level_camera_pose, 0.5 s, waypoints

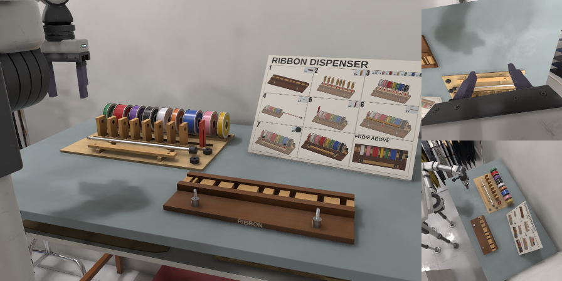R -340 167 830, 0 100 -1, -98 0 20, 70. Base. Camera 383, -1 33 94, 100 2 0
R415542457500600499402500520070 B500500500

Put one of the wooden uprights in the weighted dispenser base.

R440550476499600500407499464056
